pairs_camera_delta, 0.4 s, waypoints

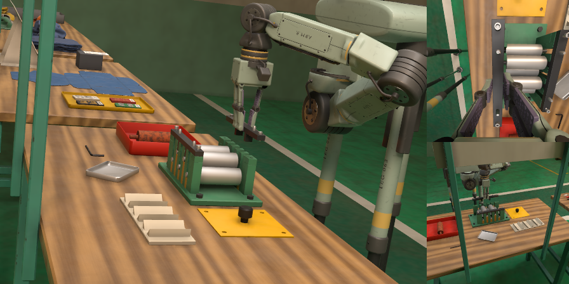R 76 -48 1692, -12 97 22, -94 -5 -33, 20. Base. Camera 474, 13 -97 -22

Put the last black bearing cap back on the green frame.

position x=-2 y=+13 z=+4 rotation rx=+0.0 ry=+0.2 rz=+0.4 grip=-20 | base forward=+0 left=+0 turn_left=+0.0
